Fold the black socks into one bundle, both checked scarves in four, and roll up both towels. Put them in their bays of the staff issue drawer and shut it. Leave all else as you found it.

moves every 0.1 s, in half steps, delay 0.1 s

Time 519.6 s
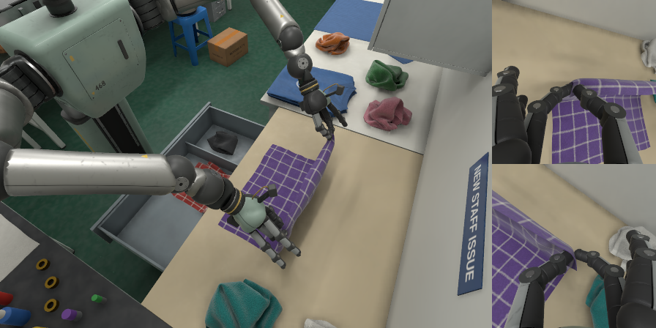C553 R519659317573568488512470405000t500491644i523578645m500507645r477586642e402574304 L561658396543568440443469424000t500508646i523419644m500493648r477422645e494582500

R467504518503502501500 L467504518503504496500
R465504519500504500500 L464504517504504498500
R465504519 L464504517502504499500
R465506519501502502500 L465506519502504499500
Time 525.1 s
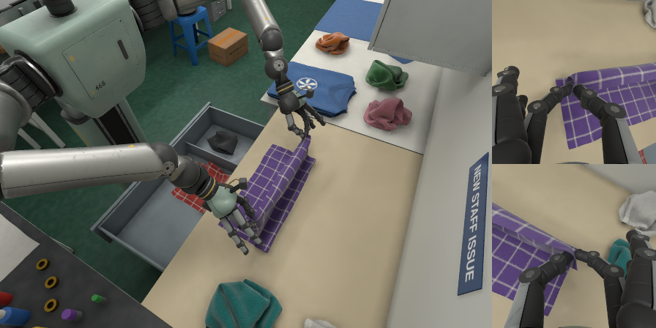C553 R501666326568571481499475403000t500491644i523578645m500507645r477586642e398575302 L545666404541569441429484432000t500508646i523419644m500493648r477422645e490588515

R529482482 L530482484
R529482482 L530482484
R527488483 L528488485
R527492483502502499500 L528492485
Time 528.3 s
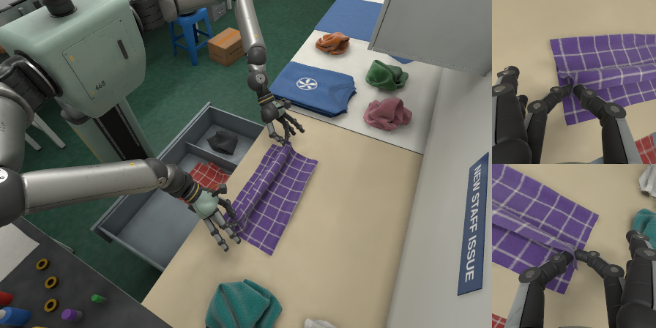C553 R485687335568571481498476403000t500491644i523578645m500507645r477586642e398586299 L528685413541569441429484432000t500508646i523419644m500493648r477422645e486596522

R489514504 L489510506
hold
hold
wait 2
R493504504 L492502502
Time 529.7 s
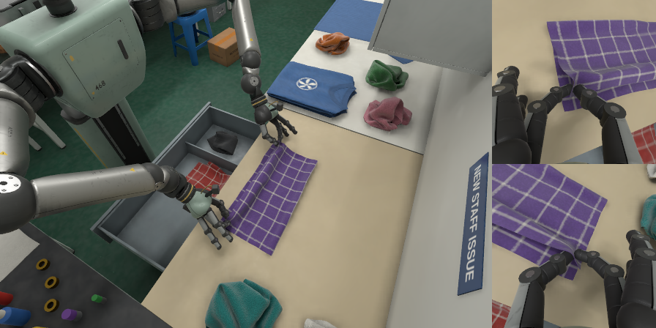C553 R479693338568570480498475403000t500491644i523578645m500508645r477586642e398590299 L522690416541569441429484431000t500508646i523419644m500493648r477422645e485599524

R488504507 L489502504
R489504506 L489500504
R489502506 L490500503
hold
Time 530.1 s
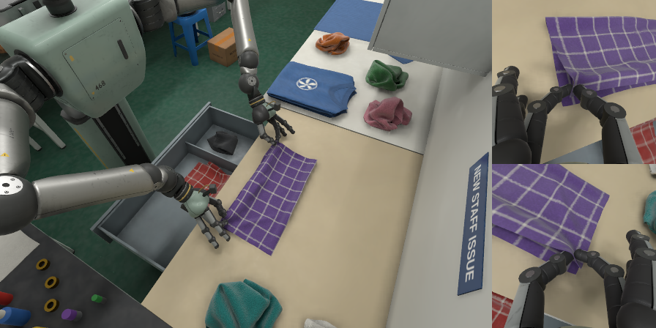C553 R477695340568570480498475403000t500491644i523578645m500508645r477586642e398591299 L520690417541569441429484432000t500508646i523419644m500493648r477422645e484599525

L496498500
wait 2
R497498499
Rt500520489m500470481 Lt500474485i500499499m500539474
Rt500514493i500506497m500478488r500504497 Lt500482490i500494496m500529482r500494497
Rt500500498i500514492m500496497r500511492 Lt500498496i500488493m500507493r500485491
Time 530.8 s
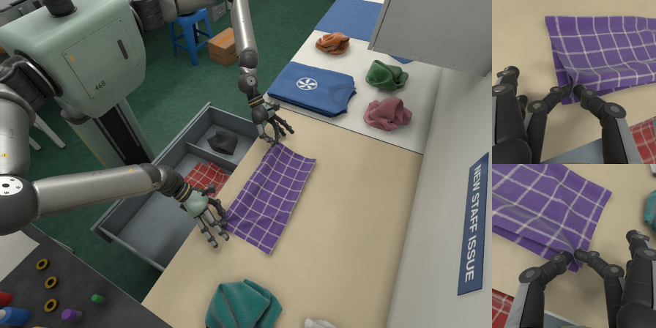C553 R476695340568570480498475403000t500491644i523578645m500508645r477586642e398591299 L520690417541569441429484432000t500508646i523419644m500493648r477422645e484599526

Rt500491501i500522485m500509501r500512492 Lt500510499i500487492m500492498r500481489
Rt500489501m500511501r500511492 Lt500512500i500487491m500489499r500484489
Rt500489502i500512491m500513503r500509493 Lt500513501m500487501r500488491
Rt500494501i500505496m500506501 Lt500506501i500492493m500493501
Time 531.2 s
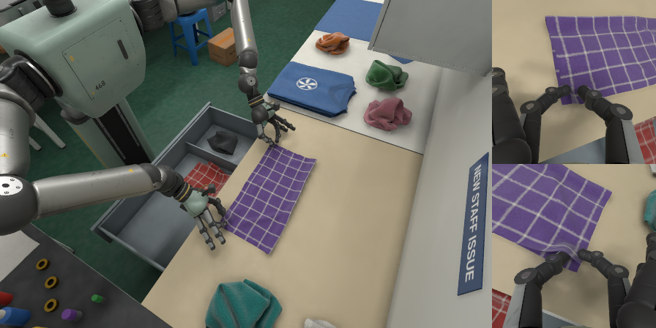C553 R476695340568570480498475403013t500484644i523598632m500515646r477599633e398591299 L520690417541569441429484432013t500516645i523404635m500486646r477403634e484599526

Ri500503498 Lt500502500m500498500r500496496
Rt500499500m500499500 Lr500496496
Rt500501500 Lm500501500
Rt500501500
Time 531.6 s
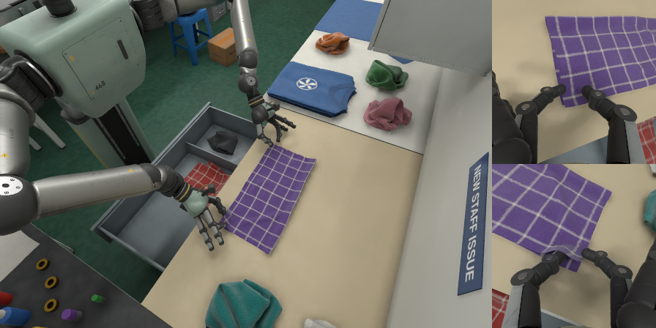C553 R476695340568570480498475403020t500480645i523603629m500518647r477602630e398591299 L520690417541569441429484432021t500520645i523398629m500482647r477401632e484599526

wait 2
R489500501 L494498510
R479500503 L490498519
R474498503 L487498523
R474498503 L487496523
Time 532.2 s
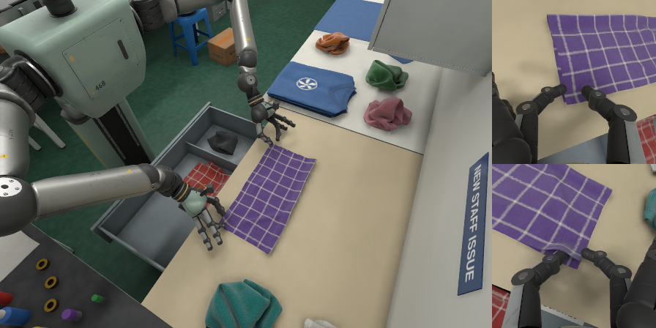C553 R474695340568571481498475403019t500481645i523603629m500518647r477602630e397592299 L519690419541569441429484431020t500520645i523398629m500482647r477401632e482599528

R477498504 L488496520
R478498501 L490496519
R478500501 L492496518
R479500503t500498500m500502500 L491496516t500501500m500498500
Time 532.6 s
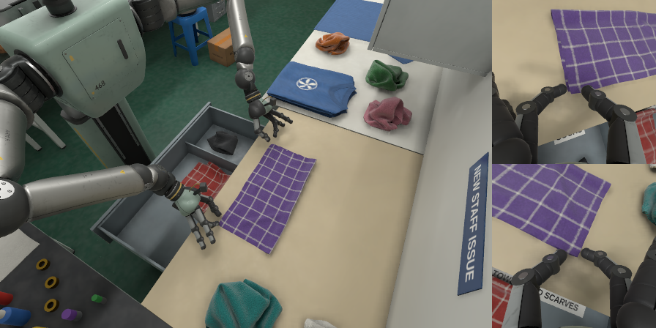C553 R469695341568570480498475403019t500481645i523603629m500518647r477602630e395591297 L517690423541569441429484432020t500520645i523398629m500482647r477401632e479599532

R479494503t500495500m500505500 L490492515t500505500m500495500
R480486502t500495500 L490486515
R482478501 L492478514
R483472502 L492474514
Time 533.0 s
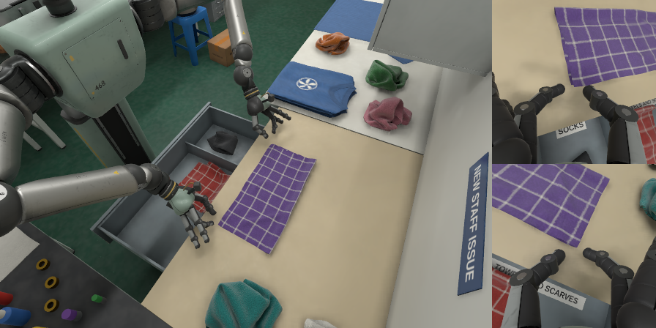C553 R465694341568570480498475403026t500477645i523603629m500521647r477602630e392591296 L515688427541569441429484432027t500523645i523398629m500478647r477401632e476599536

R483466502e475492491 L492468511
R482466501e466502487 L494468510
R488476500 L496478505
hold
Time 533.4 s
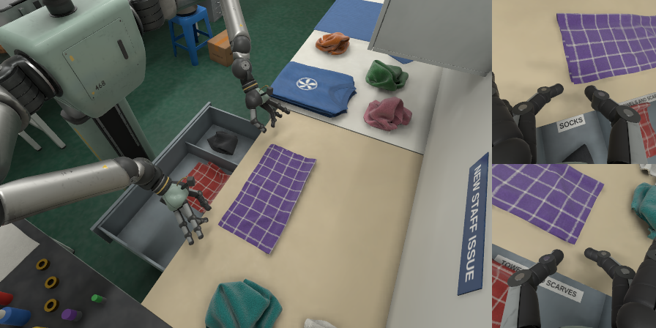C553 R462687342568571481498475403029t500476645i523603629m500523647r477602630e387589294 L514682430541569441429484431030t500525645i523398629m500477647r477401632e471598541

hold
L498500501
hold
hold
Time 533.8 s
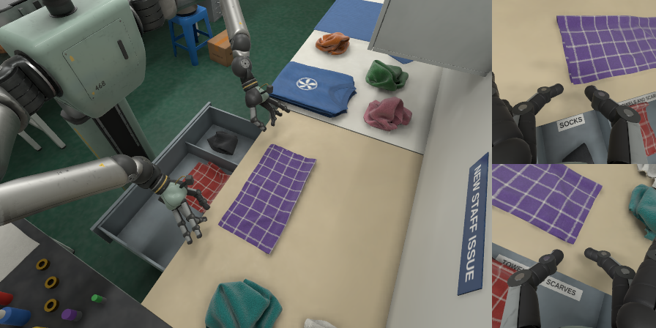C553 R462686342568571480498475403029t500476645i523603629m500523647r477602630e386589293 L514682430541569441429484432030t500525645i523398629m500477647r477401632e471598541

hold
L497498499
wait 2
B501500495
B502500480
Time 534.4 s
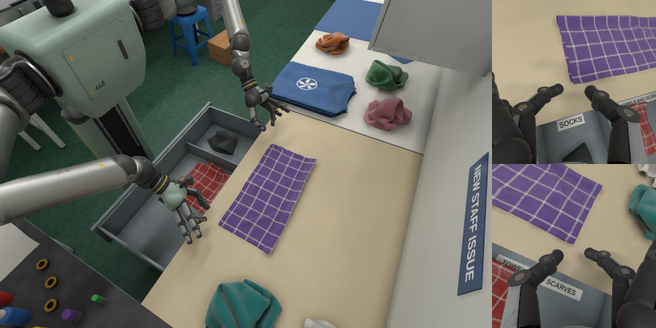C553 R461686342568571480498475403029t500476645i523603629m500523647r477602630e386589293 L514681430541569441429484431030t500525645i523398629m500477647r477401632e471598541

B503500463
B505500451
B505500452
B504500462
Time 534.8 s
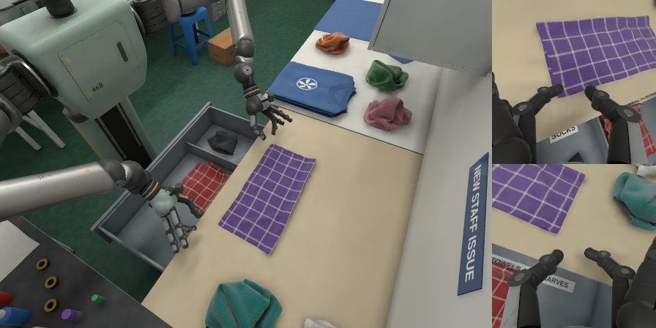C553 R453686332566571474488475404029t500476645i523603629m500523647r477602630e374589292 L514681415535569437423484439030t500525645i523398629m500477647r477401632e482598530

B502500481
hold
hold
hold
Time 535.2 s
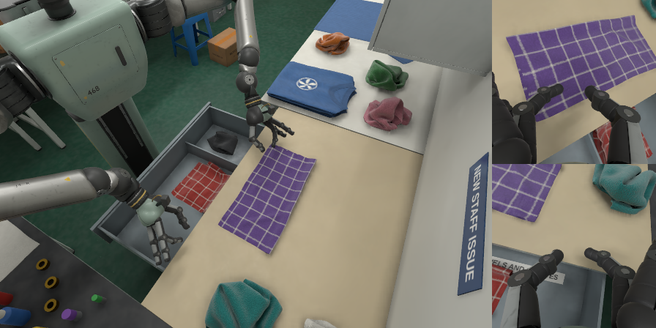C553 R446686326564571469482476405029t500476645i523603629m500523647r477602630e364589291 L513681404531569435419484444030t500525645i523398629m500477647r477401632e489598521

hold
hold
hold
hold
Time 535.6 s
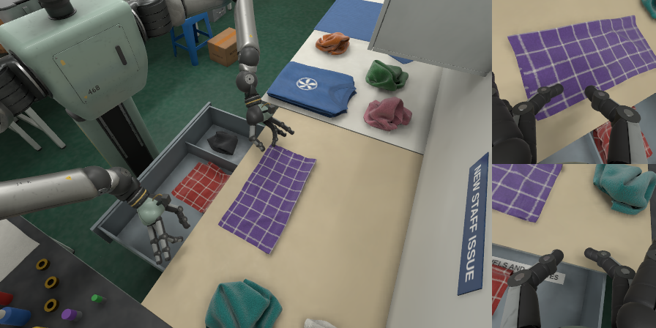C553 R447686326564571469482475405029t500476645i523603629m500523647r477602630e364589291 L513681404531569435419484444030t500525645i523398629m500477647r477401632e489598521

R504490502510510500500t500499500m500501500e500510500 L501492494501498502500m500499500
R508482501521520501500t500496500m500504500e503512500 L504486489505496503500t500504500m500496500
R510478497526524500500t500492500m500508500e507502499 L506484488508496504500t500508500m500492500
R510478497526524500500t500489500m500510500 L506484488508496504500t500511500m500490500
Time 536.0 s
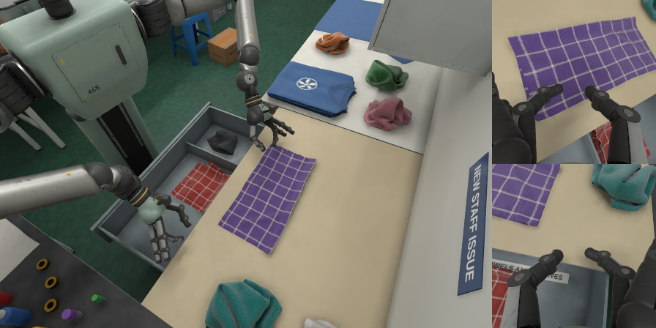C553 R448684326561573470475482405031t500475645i523603629m500524647r477602630e364590291 L514680403531571436420484443032t500525645i523398629m500476647r477401632e490597520

R511478501524524501500t500488500m500512500 L506484488505494503500t500512500m500489500
R511480504524524501500 L506486488505494503500m500492500
R511482504524524501500t500494500 L506486488507496505500
R510482503524522501500 L504486486508496504500
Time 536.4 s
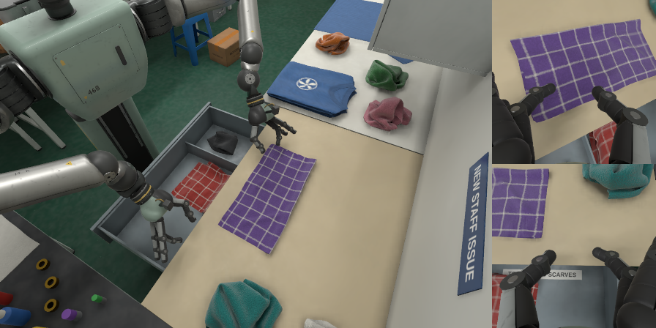C553 R450680326555579474458500409055t500463645i523603629m500536647r477602630e367588292 L515678401531574441422484439054t500537645i523398629m500465647r477401632e494595515

R512482503524522501500 L504488486507496502500
R511484504526524500500 L506486488507496502500m500499500
R511486507524524501500 L506488488507496505500
R512488506524522501500 L506490488507494505500
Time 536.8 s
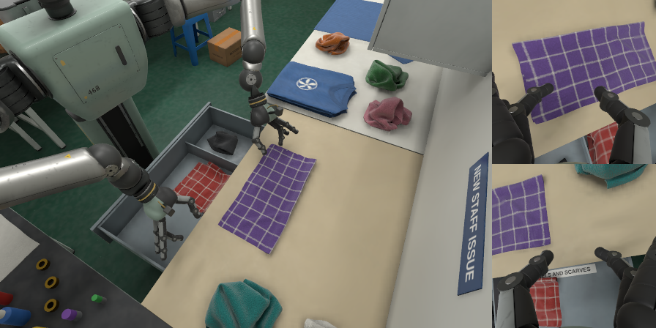C553 R453677327550584480443515420059t500461645i523603629m500538647r477602630e368585292 L517675398530578446425485436059t500539645i523398629m500463647r477401632e497592509

R512488506524522501500 L506490488505494503500
R511490504524524501500 L506490488507496502500
R512490509521530501500 L506492488507496502500
R512492509516532500500e531490511 L504494486505496503500
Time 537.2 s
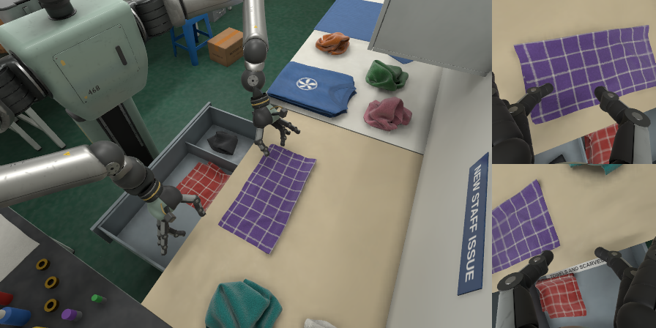C553 R456675329546588487429527435059t500461645i523603629m500538647r477602630e369585293 L519673395530582451428486433059t500539645i523398629m500462647r477401632e500589502

R513492510514534502500 L506494488505496503500
R514492512514536502500 L507494489505496503500
R514492514514536502500 L506492488505496503500
R514492514514536502500e540486519 L504492489505496503500
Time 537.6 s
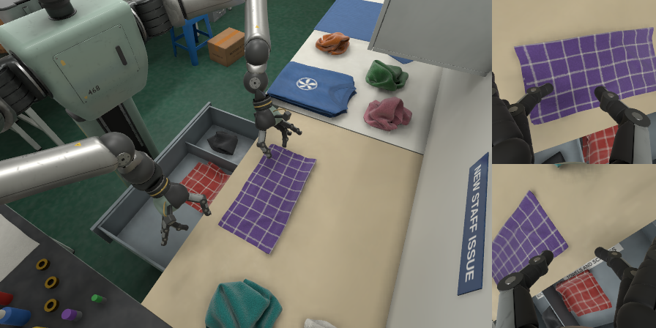C553 R459673331541590486415532459059t500461645i523603629m500538647r477602630e376583295 L520673392529584455430486430059t500539645i523398629m500462647r477401632e502587496

R514492514512536503500e542482521 L506494488505496503500
R516492513512536503500e538492519 L506494488507496502500
R514494514514536502500e534500517 L506494488507496502500
R514496514513536500500 L506494488505496503500
